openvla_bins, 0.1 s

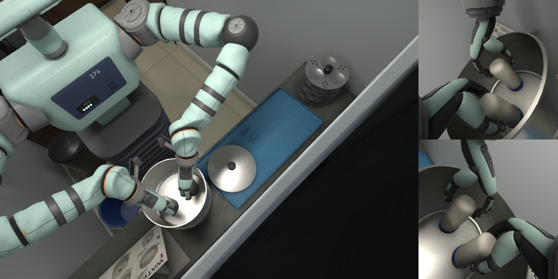R -140 199 722, 7 36 93, 87 44 -24, 53, tips 13 6 105, 18 72 105, 4 72 105. L -68 140 740, 7 35 94, 5 -94 34, 53, tips 12 -7 105, 18 -72 106, 4 -73 106. Base. Camera 989, -7 -36 -93

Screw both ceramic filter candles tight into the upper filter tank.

128 128 128 125 117 103 169 128 128 128 128 128 128 128 128 128 129 128 128 126 114 93 168 128 128 128 128 128 128 128 128 128 128 128 128
